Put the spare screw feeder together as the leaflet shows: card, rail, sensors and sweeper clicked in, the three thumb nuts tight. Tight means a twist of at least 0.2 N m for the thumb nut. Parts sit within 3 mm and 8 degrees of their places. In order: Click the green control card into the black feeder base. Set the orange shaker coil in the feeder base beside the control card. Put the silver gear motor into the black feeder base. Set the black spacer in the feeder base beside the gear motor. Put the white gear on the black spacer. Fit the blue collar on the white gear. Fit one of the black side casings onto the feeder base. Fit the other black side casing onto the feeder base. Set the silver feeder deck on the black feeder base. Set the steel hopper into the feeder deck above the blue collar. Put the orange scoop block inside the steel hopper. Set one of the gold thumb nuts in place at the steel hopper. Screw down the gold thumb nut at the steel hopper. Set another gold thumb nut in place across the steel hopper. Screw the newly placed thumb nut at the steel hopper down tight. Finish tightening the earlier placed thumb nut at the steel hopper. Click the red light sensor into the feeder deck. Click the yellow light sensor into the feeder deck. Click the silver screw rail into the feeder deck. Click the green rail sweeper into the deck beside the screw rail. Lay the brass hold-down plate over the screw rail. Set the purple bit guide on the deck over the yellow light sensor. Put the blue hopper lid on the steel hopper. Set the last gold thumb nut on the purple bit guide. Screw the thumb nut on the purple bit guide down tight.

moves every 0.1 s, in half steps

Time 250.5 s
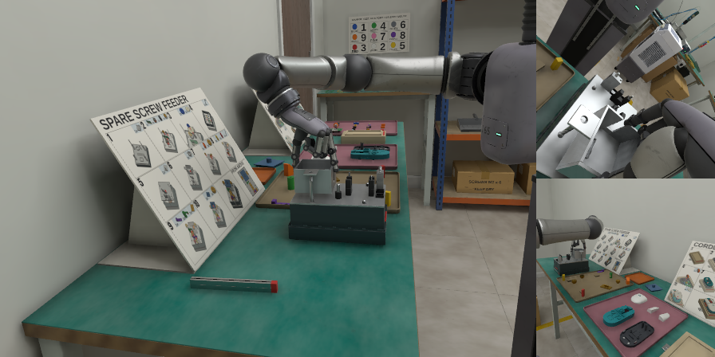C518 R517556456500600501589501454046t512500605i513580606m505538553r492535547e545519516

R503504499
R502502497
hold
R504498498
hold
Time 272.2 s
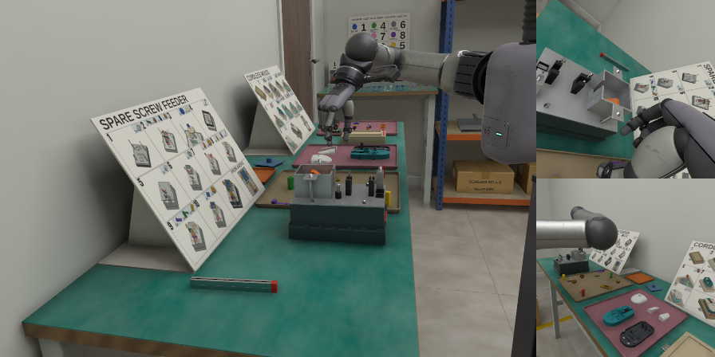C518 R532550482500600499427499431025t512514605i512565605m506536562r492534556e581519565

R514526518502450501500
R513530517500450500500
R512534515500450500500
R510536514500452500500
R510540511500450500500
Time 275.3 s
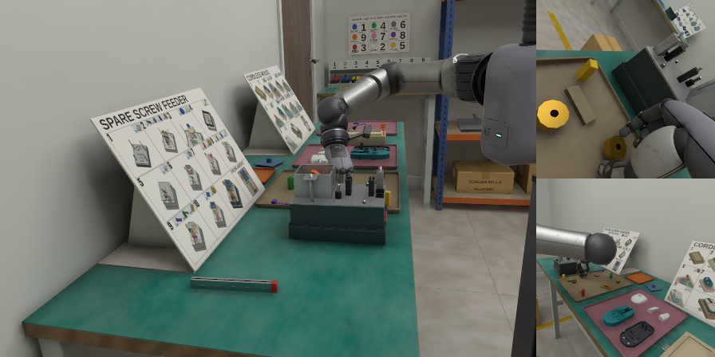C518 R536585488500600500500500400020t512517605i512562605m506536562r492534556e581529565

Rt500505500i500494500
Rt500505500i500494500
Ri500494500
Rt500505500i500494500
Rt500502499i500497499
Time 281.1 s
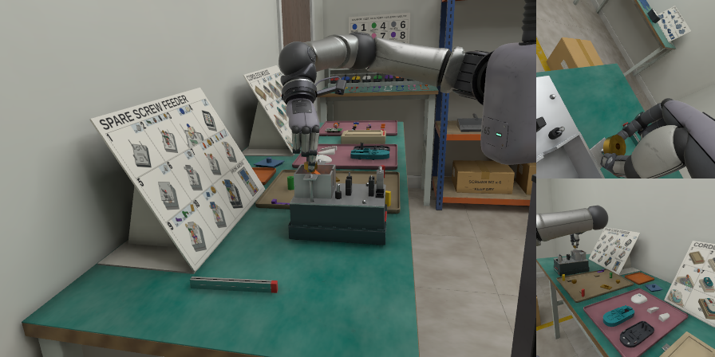C518 R513552445499600499499499400011t514523605i513554605m506538552r492536547e552508530

R501506498
hold
R502502497
hold
hold
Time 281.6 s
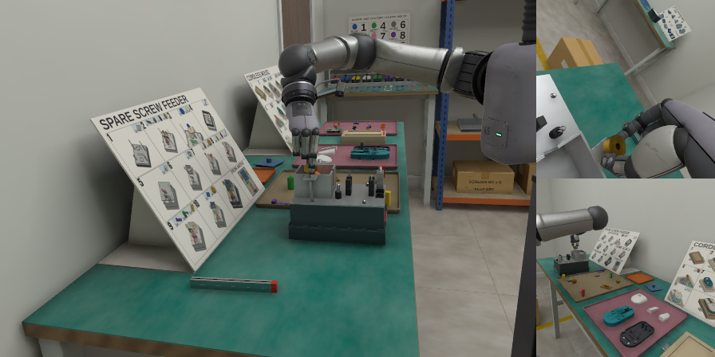C518 R513553444499600499499499400011t514523605i513554605m506538552r492536547e551508530

R504500498
R503500499t499508498
R503500502
R501500503
hold
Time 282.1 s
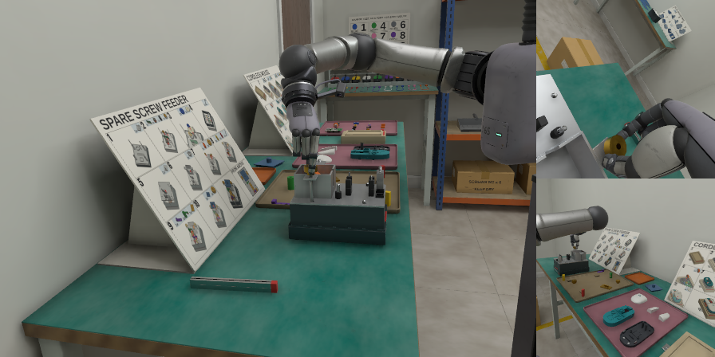C518 R513553445499600499500499400011t513523605i513555605m506538552r492536547e552508530

R498500499
hold
hold
R501498498
hold
R501500498
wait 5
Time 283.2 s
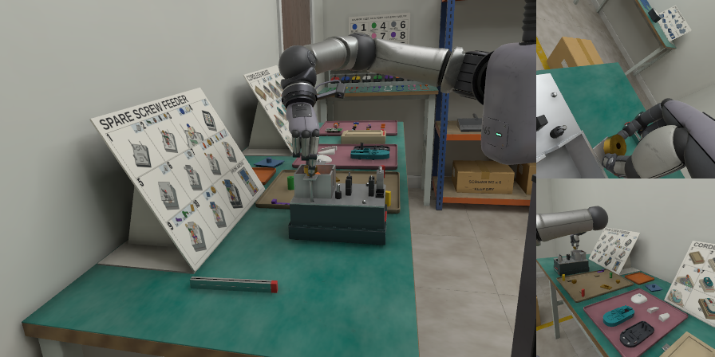C518 R513554444499600499499499400011t513523604i513555605m506538552r492536547e551508530

R501500498500538500500t501512497i501486496m500499501
R501500498500578500500t502516495i502482494e531422510
R503498499499606502500
R503498499499614502500t502517494e548374473
R503498499497614501500m500501499
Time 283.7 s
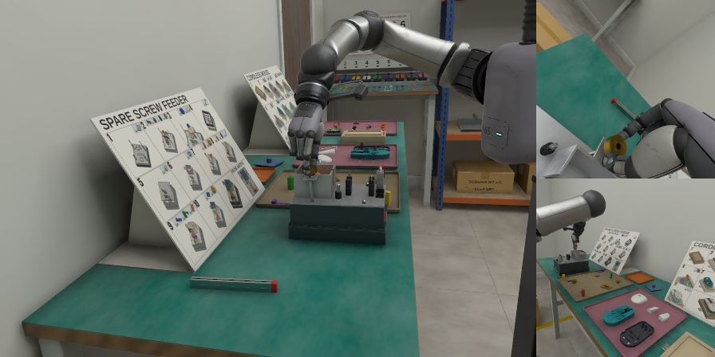C518 R513554444498600501453500412010t513524604i513554605m506537553r492536547e557494530

R501500498498616499500t501517495
R501498498497618501500e537410407
R501498498499626502500
R501498498499634502500
R501500498501640503500e516472373
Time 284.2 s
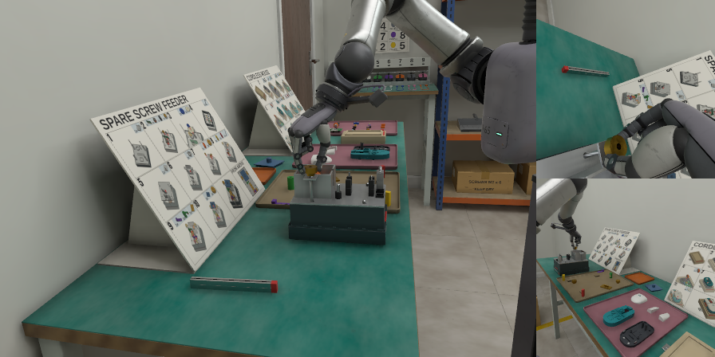C518 R513554445500600501403500476010t512524604i513554605m506538552r492536547e564476512

R501500498501644503500
R501500498502644501500
R501500498502644501500e494528383
R501500498500644500500
R502500497500644500500e479560406
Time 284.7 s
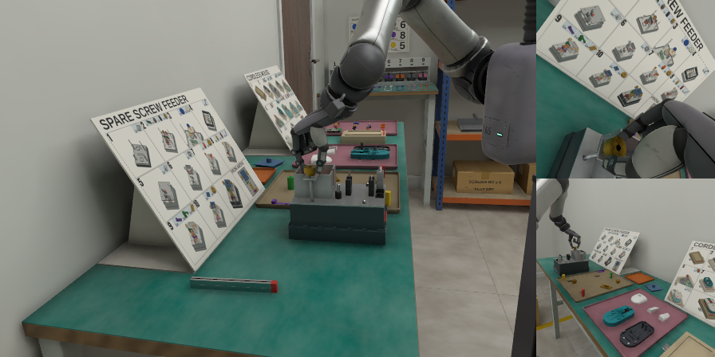C518 R513554445500600502421499561011t511523605i513553605m506538552r492536547e564478487

R502500497500644500500t505518494
R502500497501640498500
R502500497501606498500
R502500497501562498500
hold
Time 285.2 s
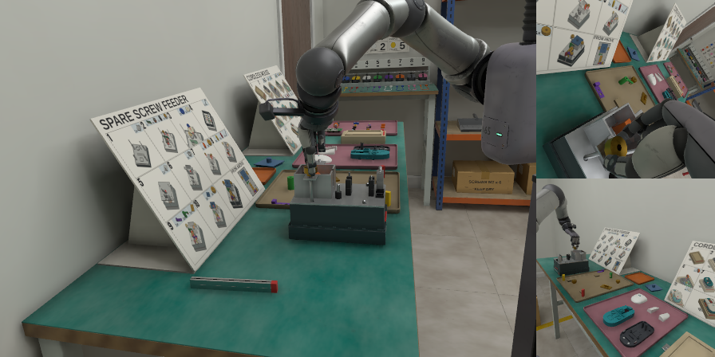C518 R513554445501600502502498600010t511523604i513553605m506538552r492536547e560490474

R501500498498510499500
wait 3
Rt503511497i502490497
Rt500502500i500498500
Rt500499500i500501500
Rt500497500i500502500
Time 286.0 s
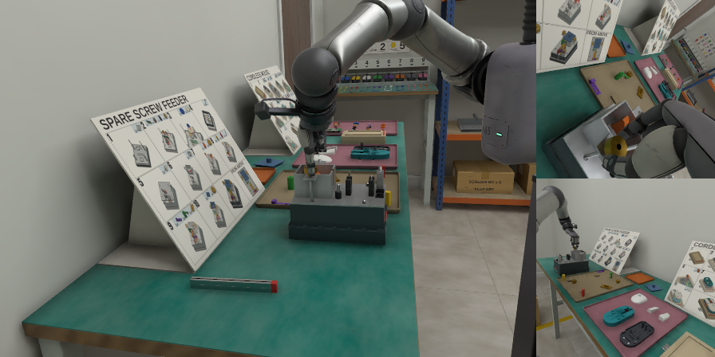C518 R513554445501600501507499600012t512523604i513555606m506538552r492536547e560491474

Rt500496500i500503500
R501500498t501495500i500505500m500499502r500499501
Rt501497500m500499505r500499504
Rm500498506
Rm500499506r500499505
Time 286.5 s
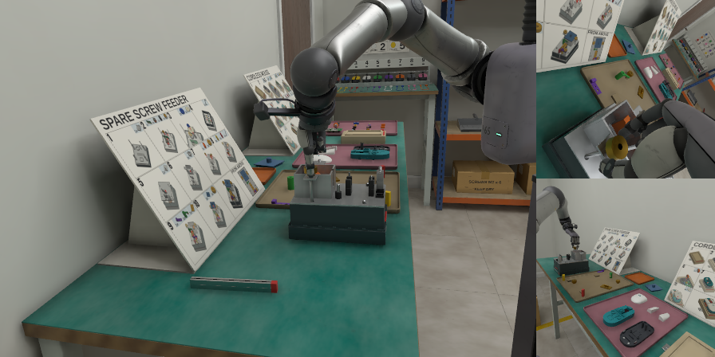C518 R513554444502600501507499600019t512518604i512560606m506537555r492535549e560491474

Rm499500505r500499505
R503498499500498500500e496500507
R503496499499492502500r500500503
R503496499496474502500m500500501
R500496500496434502500m500500501
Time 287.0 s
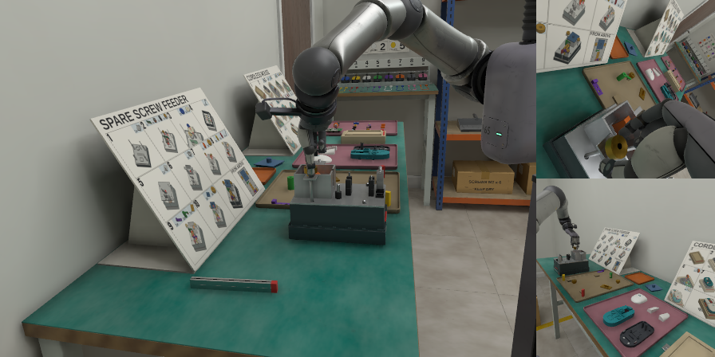C518 R513554444501600500502500600019t513518604i513561606m505536561r492534555e560490475

R500498500497398501500e524438548
R503496499499372502500
R503498499500364500500e522438582
R504496498500360500500
R504498498500360500500e509462605
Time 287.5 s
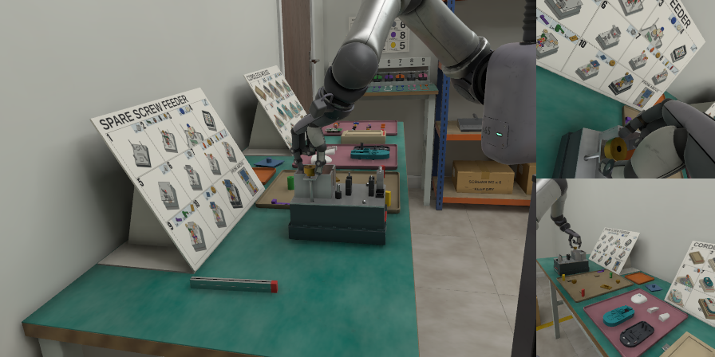C518 R513554444501600500428501570019t513518604i513561606m505536562r492534555e564478488

R504498498500358500500
R506498499500358500500e496494623
R506498499500358500500
R504498498497362501500
R503500499497368501500e477554620
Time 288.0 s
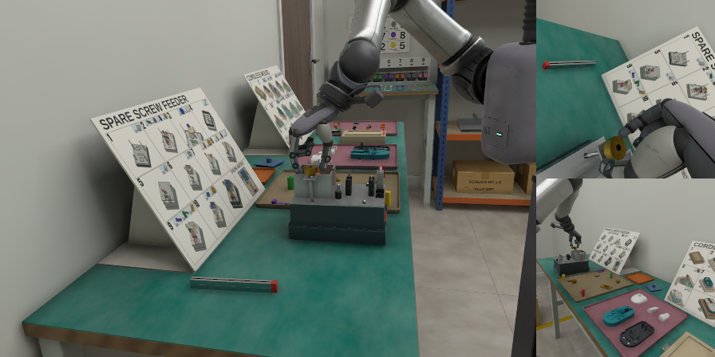C518 R514554444501600501402502478019t513518604i513561606m505536562r492534555e564476511

R500500500497372501500
R499500502499378502500e459602599
R497498501499380502500
R497498501499380502500
R497498501497374501500
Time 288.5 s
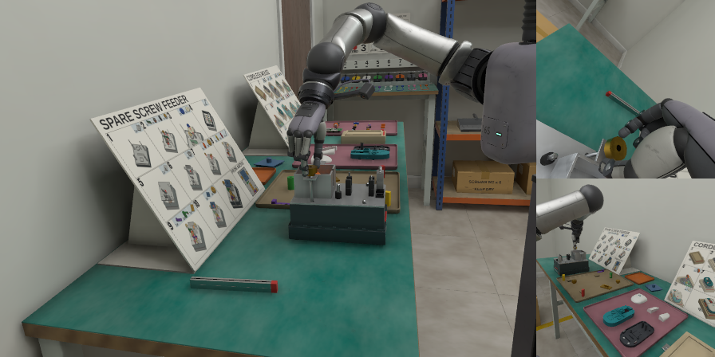C518 R514554444501600502453502412019t513518604i513561606m505536562r492534555e556495529

R500500500497366501500e454608487
R500500500497362501500
R502500497496378500500
R502498497496414500500
R505498496497450501500
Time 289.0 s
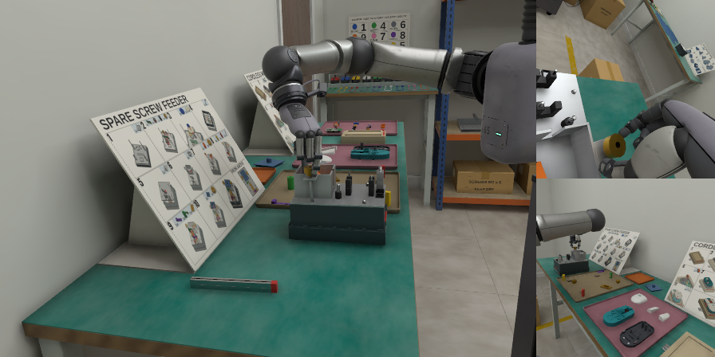C518 R513554444500600500535500406019t513518604i513561606m505536562r492534555e548511523

hold
R503498499
hold
hold
hold
Rt500505500i500493499
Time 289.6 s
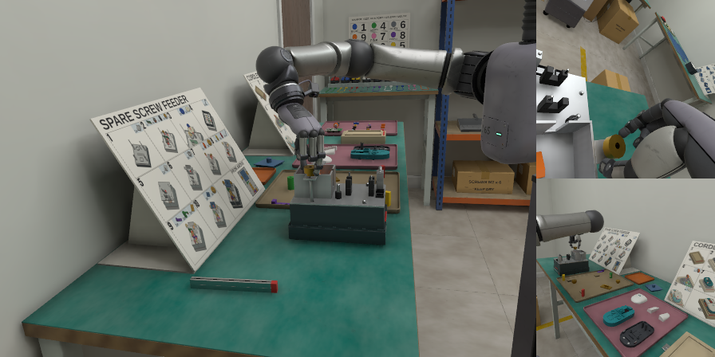C518 R513554444499600500544500410019t513518604i513561606m505536562r492534555e547511521

hold
Ri500494500
Rt500504500i500501500
Rt500502499i500497499
Rt500506498i501493498m500500499r500500498
Ri501492498m500500497
Rt500506499r500500497
R503498499500524500500t501506499m500500497
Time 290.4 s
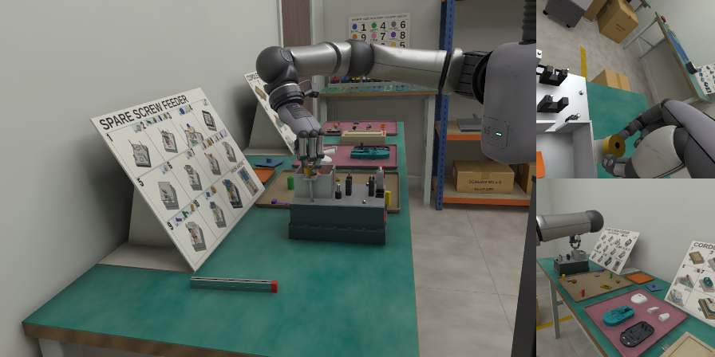C518 R513554444499600500544500410011t513523604i513556605m505537560r492534553e547511521

R503498499500564500500m500500497r500500498e518484547
R503498499500602500500r500500498
R503498499500624500500m500500497r500500498
R504498498498630499500t502508498i501492498r500500498
R504498498497626501500t502510498i501490498m500500498r500500498
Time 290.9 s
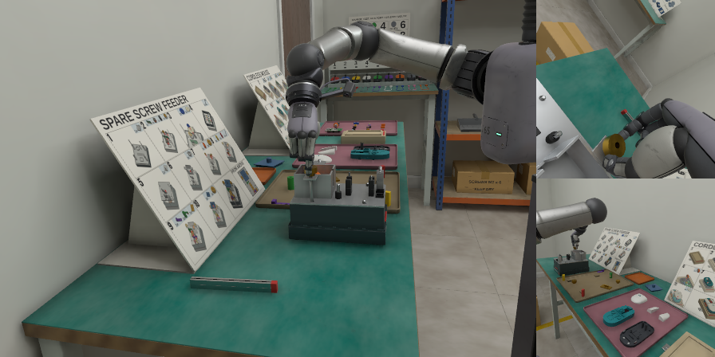C518 R513554444500600502473502404011t512523604i513555605m505537555r492534550e553502530

R504498498497620501500t503512497i502489497m500500498r500501498
R504498498497616501500t503514496i502488496m500501498r500501498e553376439
R504498498497616501500t504516495i502486495
R502498497499620502500m500501499r500501499e545408398
R501498498501628503500r500501499
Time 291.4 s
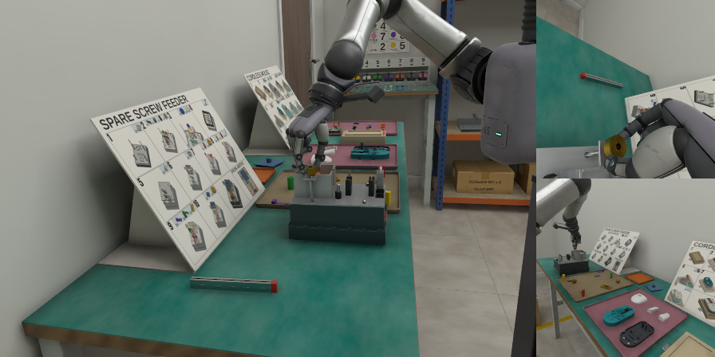C518 R513554445502600501411502455010t511524604i513554605m505538553r492535548e563479518

R501498498501634503500t505516496
R499498497502638504500e522472372
R499498497502640504500
R500498496503640502500
R500498496502640501500e495530388
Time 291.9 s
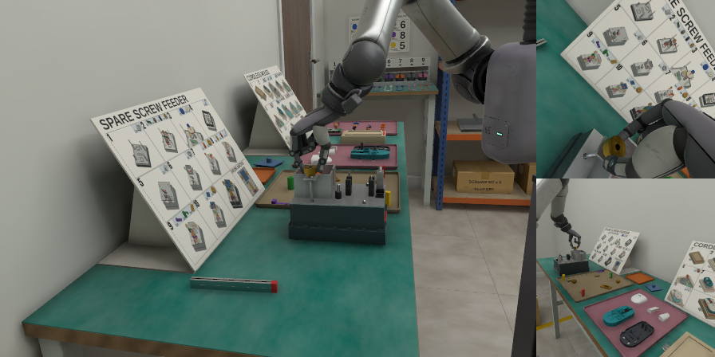C518 R513554445501600500407501538011t511523604i513553604m505538553r492536547e567473494

R500498496502638501500t506517495i502487496
R502500497502638501500e478560411
R502498497502638501500
R500500496501638498500
R500500496501636498500e463588446
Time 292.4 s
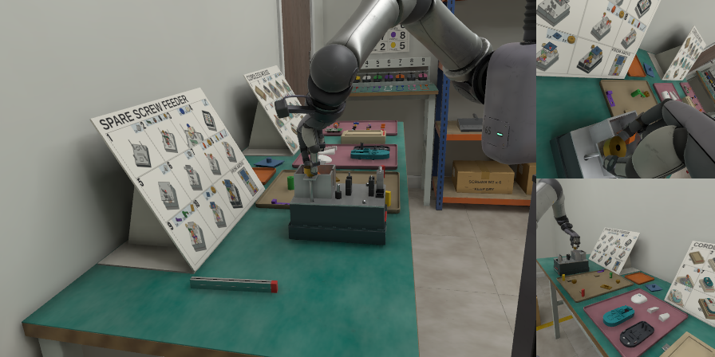C518 R513554445500600499488501599010t511523604i513554605m505538553r492536547e564484476

R500498496501606498500
R500498496501566498500
hold
hold
R501500498
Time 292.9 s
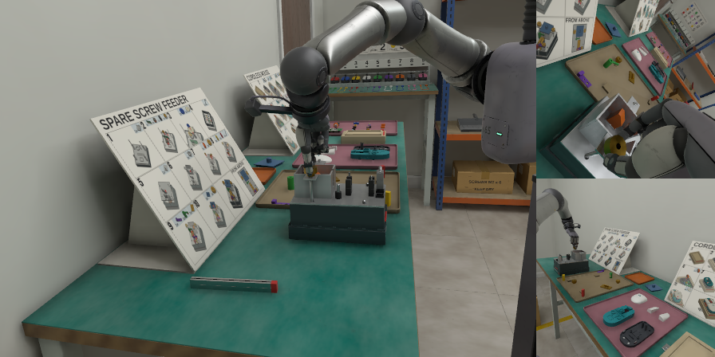C518 R513554444500600500526500596010t512524604i513555605m505538553r492536547e560493472

Rt506515495
hold
Rt504510497i502490497
Rt500502500i500498500
Rt499499500i500501500
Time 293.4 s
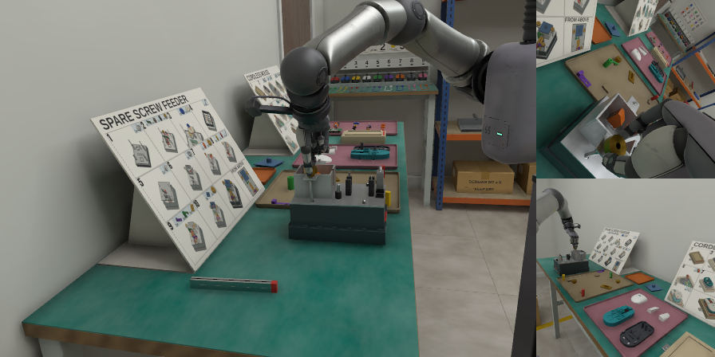C518 R513554444500600500526500596011t513523604i512556605m505538553r492536547e560493472

Rt499498500i500502500
Rt499497500i500503500
Rt500496500i500503500
hold
Rt500497500m500499504r500499503
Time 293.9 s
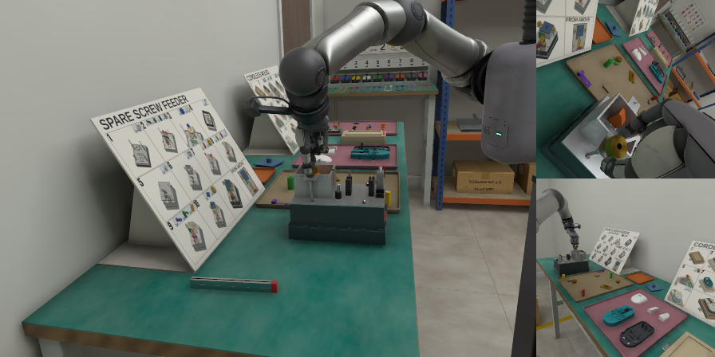C518 R513554444500600499526500596017t512519604i512560605m505538553r492536547e560493472

Ri500501500m500500505r500499504
Rm500500505r500499504
R501498498500498500500m500500505r500499505
R502498501500492500500r500499504
R502496501502476501500t501499500m500499503r500499503
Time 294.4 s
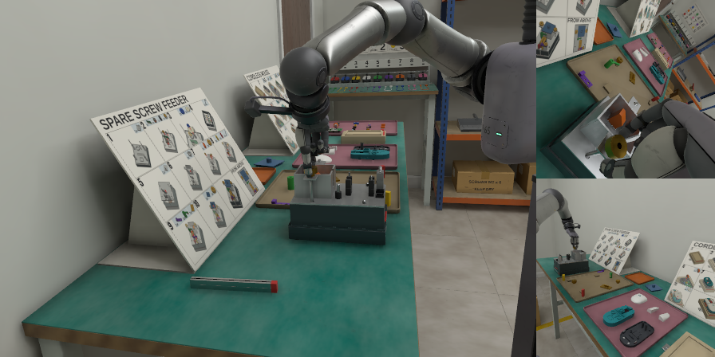C518 R513554444500600499524500597019t512518604i512561605m505537560r492534554e560493472

R502498501502440501500m500500502r500500502
R502498501500404500500e527438531
R503498499500378500500m500500501
R503496499500366500500e532424562
R503496499500362500500
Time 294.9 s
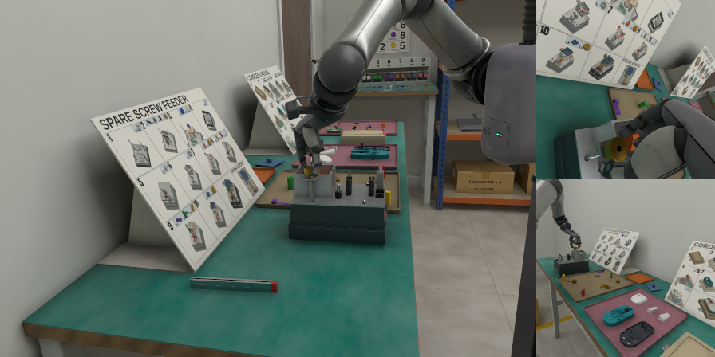C518 R513554445500600500464500593019t513517604i512561605m505536562r492534555e565482478

R504498498500362500500e521440587
R504498498500362500500
R504498498500362500500e507468609
R504498498500362500500
R506498499498362499500
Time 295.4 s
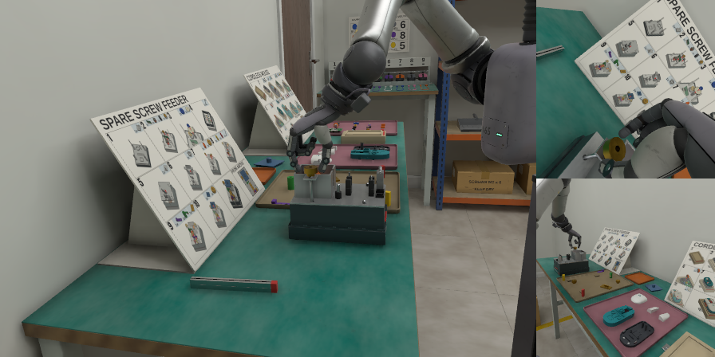C518 R513554444501600501401500513019t513517604i512561605m505536562r492534556e568472497

R506498499498362499500e480524629
R503500499498364499500
R501500498499372502500
R498500499498378503500e452598614
R497498501498384503500
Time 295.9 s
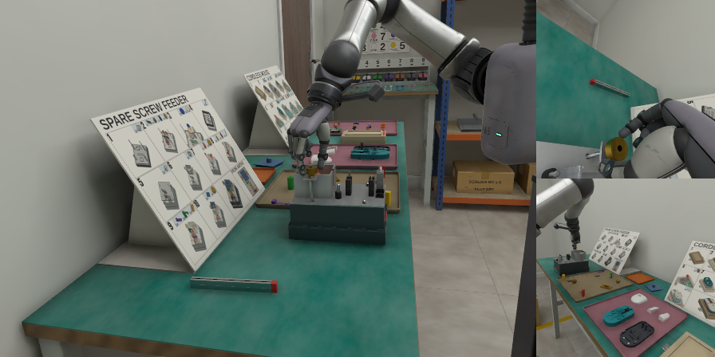C518 R514554444501600501424501436019t513517604i512561605m505536562r492534556e562481521

R496498502497384501500
R498498503500382500500
R499500502498374499500e451620507
R500500500497366501500
R501500498497362501500
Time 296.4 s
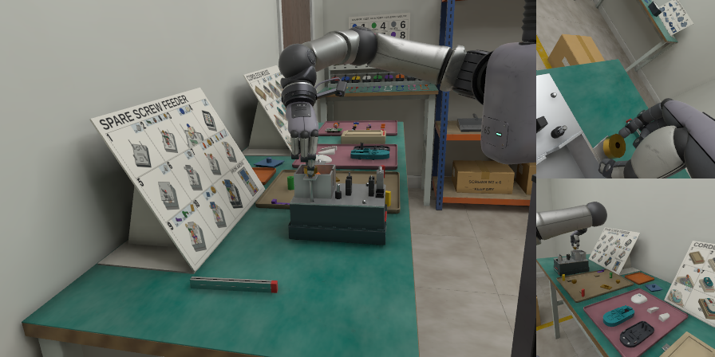C518 R513554445500600502506502400019t513517604i512561605m505536562r492534556e552505529

R502498497496376500500
R505498496496412500500
R504498498498448499500
hold
R503498499
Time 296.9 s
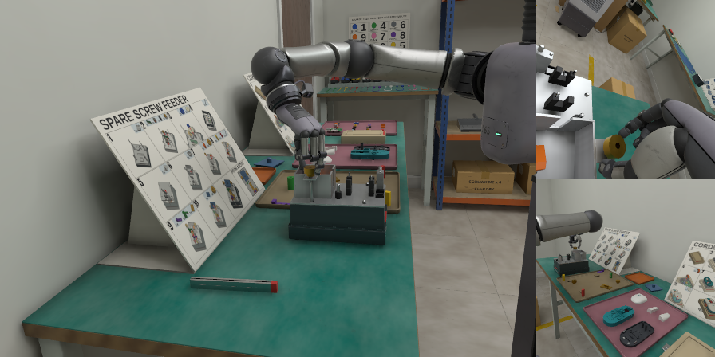C518 R513554445500600500553500415019t513517604i512561605m505536562r492534556e547512518

hold
hold
Rt500503500i500496500
Rt500505500i500495500
Ri500495500
Rt500504500i500495500
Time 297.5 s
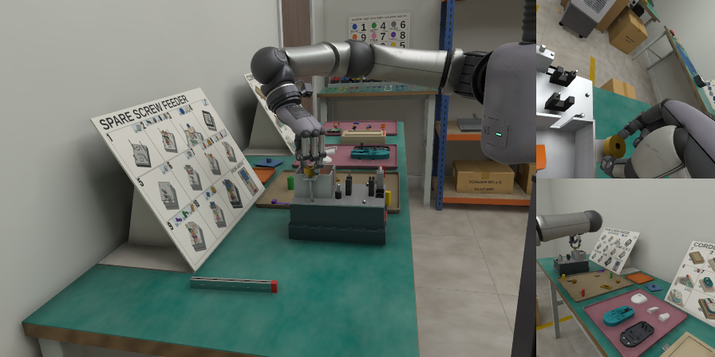C518 R513554444500600500553500415013t513521604i512557605m505536562r492534556e547512518

Rt500504500i501494500
Ri500499500
Ri501495498
Rt500509497i501489496m500500498r500500498
Rt501515495i503482494m500500497
Rt501516495i503482494r500500497
R501498498499504502500m500500497
R501498498499540502500m500500497r500500498e510498537
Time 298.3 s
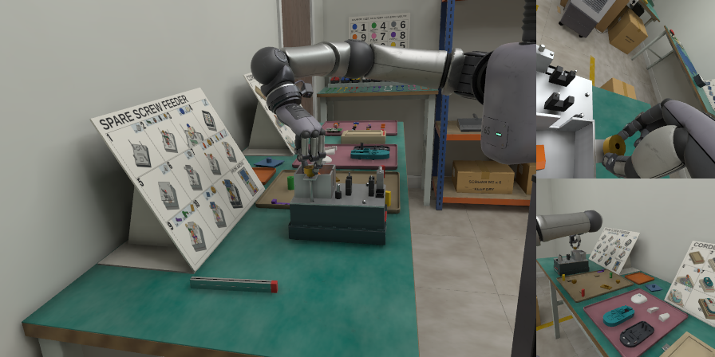C518 R513554444500600500553500415009t513524604i513554605m505536559r492534553e547512518

R500498500502582501500r500500498
R502498501500618500500m500500497r500500498
R502498501500632500500
R503498499497632501500m500500498r500500498
R503498499496628500500
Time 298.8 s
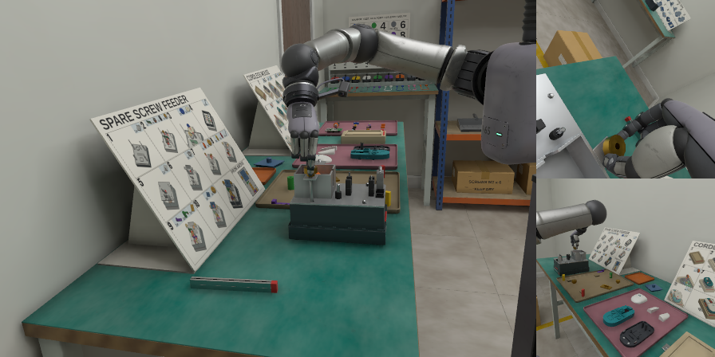C518 R513554444500600502484502401009t512524604i513554605m505537555r492534550e553501529

R503498499494622501500t503516495m500501498r500501498
R503498499497618501500e561366430
R503498499497616501500
R501498498500622500500i502484495r500501499
R501498498499632502500e554420366
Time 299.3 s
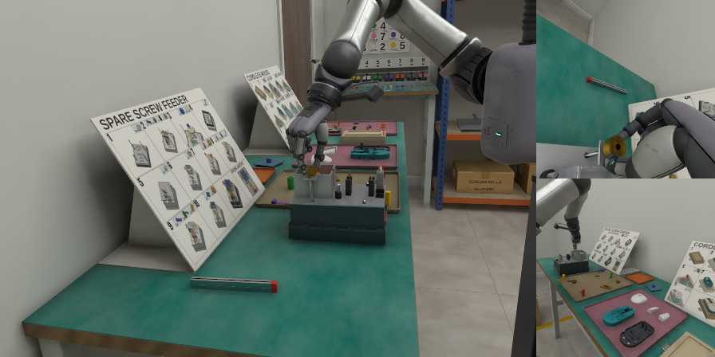C518 R513554444501600500416501446010t511524604i513554605m505538553r492535548e565476516

R501498498501640503500
R501498498501644503500
R500498500501644503500e517500371
R501500498502644501500
R502500497502642501500e491540390
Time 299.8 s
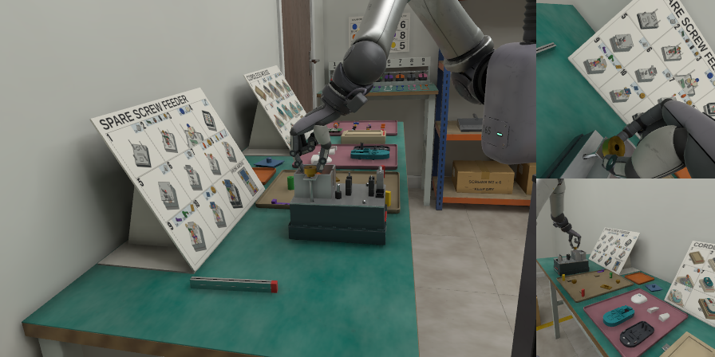C518 R513554445501600499405501530010t512523604i513553605m506537553r492536547e571471490

R502500497502642501500e477556405
R503500495501642498500t505517495i502487495e454576431
R503500495501636498500e448584448
R503500495501598498500t506518494
R503500495501556498500
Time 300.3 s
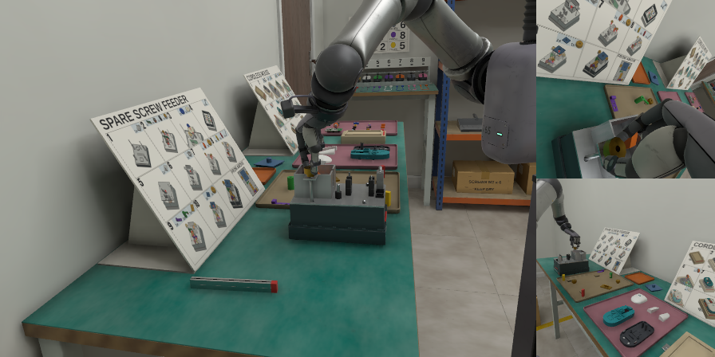C518 R513554445499600500477500597010t511523604i513553605m506537553r492536547e564483476

hold
hold
hold
hold
R501500498499544497500t506516495i503484495
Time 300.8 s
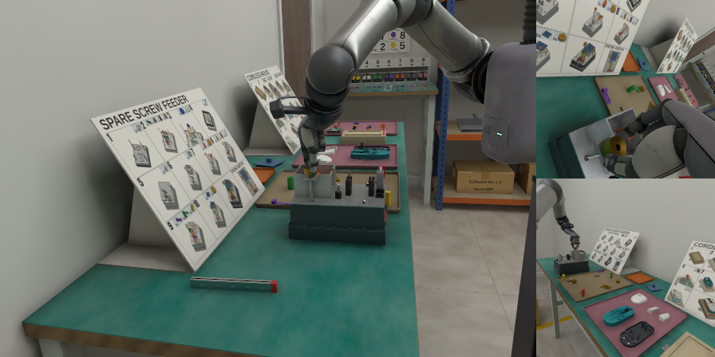C518 R513554445499600500487500599010t512524604i513554605m506537553r492536547e563485475

R501500498499582497500
R501500498499578497500
R499500497499550497500
hold
hold
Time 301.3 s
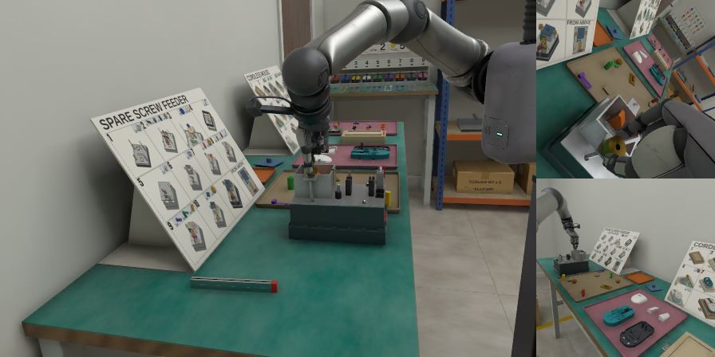C518 R513554445499600501524500597010t512524604i513554605m506537553r492536547e560493471

hold
hold
R500500500500500500500
hold
hold
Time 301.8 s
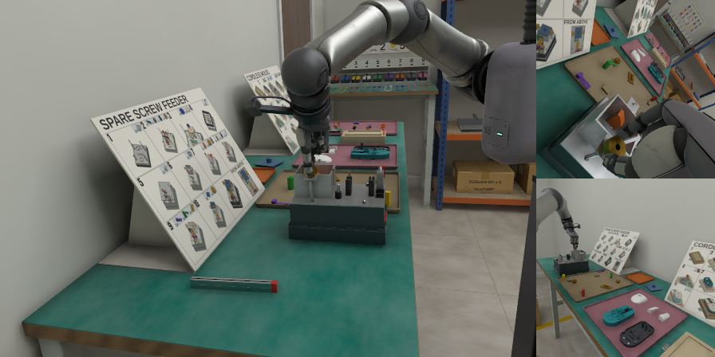C518 R513554445499600501526499596010t512524604i513554605m506537553r492536547e560493471

hold
Rt504510497i501490497
Rt501502500i500498500
Rt500499500i500501500
Rt500498500i500503500
Rt500497500i500504500
Rt500496500i500505500m500500501r500499501
